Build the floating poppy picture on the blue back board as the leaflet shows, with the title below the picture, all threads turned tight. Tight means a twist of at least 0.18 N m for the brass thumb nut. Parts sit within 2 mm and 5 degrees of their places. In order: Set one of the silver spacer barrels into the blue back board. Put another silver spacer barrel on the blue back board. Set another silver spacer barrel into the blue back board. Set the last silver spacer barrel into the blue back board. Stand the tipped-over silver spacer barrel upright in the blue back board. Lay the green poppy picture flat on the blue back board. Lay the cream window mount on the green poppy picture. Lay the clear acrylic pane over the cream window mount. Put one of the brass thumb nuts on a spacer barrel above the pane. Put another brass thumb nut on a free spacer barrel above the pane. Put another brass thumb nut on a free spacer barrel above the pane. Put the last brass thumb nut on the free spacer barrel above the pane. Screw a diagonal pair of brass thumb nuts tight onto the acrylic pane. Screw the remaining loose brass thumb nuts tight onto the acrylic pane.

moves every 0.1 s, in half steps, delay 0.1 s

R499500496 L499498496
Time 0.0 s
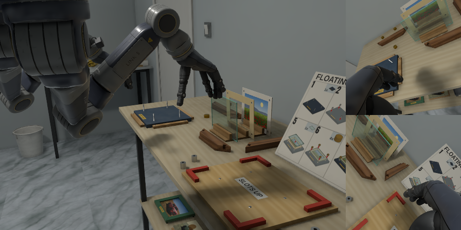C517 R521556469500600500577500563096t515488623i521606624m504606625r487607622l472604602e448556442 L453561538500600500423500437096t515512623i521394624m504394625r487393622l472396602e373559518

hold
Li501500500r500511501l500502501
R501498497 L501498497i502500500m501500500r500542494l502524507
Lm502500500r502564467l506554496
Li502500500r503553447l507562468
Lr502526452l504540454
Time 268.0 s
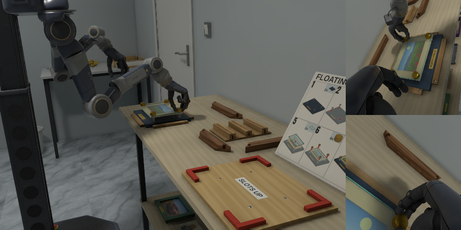C517 R507603614500600500596500529016t510532623i524562625m506565625r490540563l479539557e431580553 L432570664500600499410500543052t515487625i523420625m506419625r490460566l479460559e351566689

R499498498500606500500t512528489i497485495m499481492
R497498499499592498500t515527489r500500497
R496496495500574500500t519527489r500501497l500500498
R494496496500544500500t521527489l500500498
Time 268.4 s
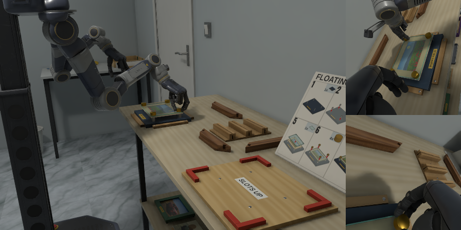C517 R508603615500600500592500460014t505533622i524558625m506566625r490540560l479540554e437576563 L432570664500600499410500543052t515487625i523420625m506419625r490460566l479460559e351566689

Ri497489496m500478491r500501497
Rt505523490m500477489l500501498
R489498489501502504500t494515493i498489495m500481492r500501498
Rt493512495i498488495m498482492
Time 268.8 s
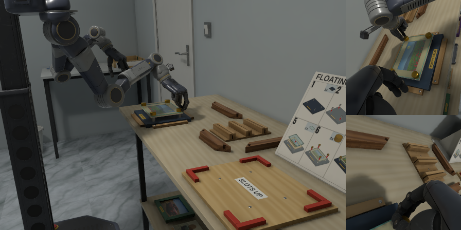C517 R509603615501600500586499449000t526547618i523556624m508565626r490541557l479540552e439574567 L433570664500600499410500543052t515487625i523420625m506419625r490460566l479460559e351566689

Rt494512495m497482493l500501500
R489498489499494503500t493506498i498493497m498485494r499500501l500500501
R489498487499486503500t493491503i499502500m499494497r500499504l501499503
R491498486499466503500t491481505i500510501m500501499r500499508l501498506
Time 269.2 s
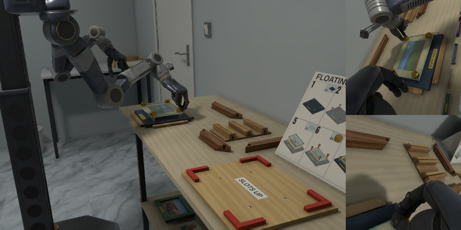C517 R508602615501600500587499451000t526547619i524556624m506565626r490541557l478541552e439574567 L432570664500600499410500543052t515487625i523420625m506419625r490460566l479460559e351566688

R491500486499444503500t490478506i501511501m500502499r500499507l500499504
R491500488501434502500t488476505i500510501m500503499l500499503
R495504491500434500500t487481503i500504501r500500502l500500502
R501500497502456499500t493495500i499501500r500500502
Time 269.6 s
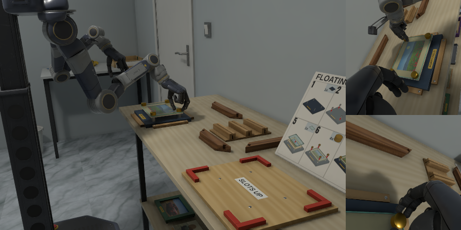C517 R507602613500600500599500490028t517525625i524568626m506568625r490540564l479539557e434578560 L432570663500600499410500543052t515487625i523420625m506419625r490460566l479460559e351566688

R502500499500482500500t498503500i499499500l500500502
R501500502500496500500t501506499m500499500
Ri500499500
hold
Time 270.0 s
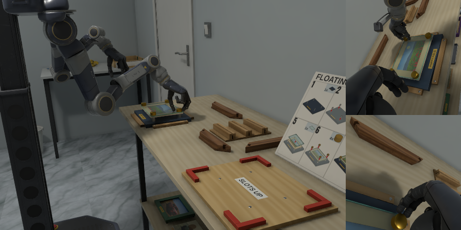C517 R507602613500600499600500504028t514525624i523568626m506568625r490540566l478539559e433579556 L432570664500600499410500543052t515487625i523420625m506419625r490460566l479460559e351566689

Rt501501500
Rt501506501i500494500m500494501
R499500496t500511501m500490501
R499502498500502500500t500510500i500494500m500493500
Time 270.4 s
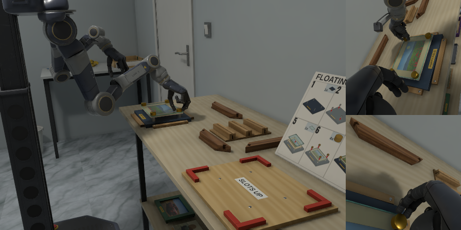C517 R507602613500600500600500504022t515528625i524565626m506566626r490540566l478539559e433579557 L432570664500600500410500543052t515487625i523420625m506419625r490460566l479460559e351566689

R497502499500506500500t500505498i500496499m500497498
R497502497500518500500t502517493i499491497m499493495r500500498l501500499
R497502499501536502500t503527489i498486495m499487493r500500497l501500497
R497502499501550502500t504530487i497484494m499484493
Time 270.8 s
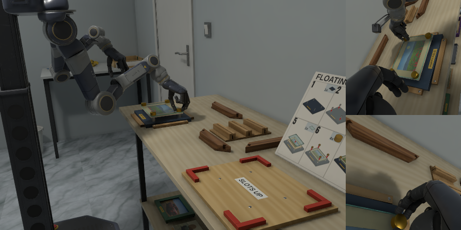C517 R507602613500600500600500493018t515531624i525563626m506564625r490540565l479539558e433579557 L432570664500600499410500543052t515487625i523420625m506419625r490460566l479460559e351566689

R497500497500562500500t505526490i497486495m500486494r500500497
R497500497500568500500t507529488i497486495m500484493r500500497l501501498
R497500497500568500500t509529488l501501498
R497498497500568500500t512528488r500500497l500501498
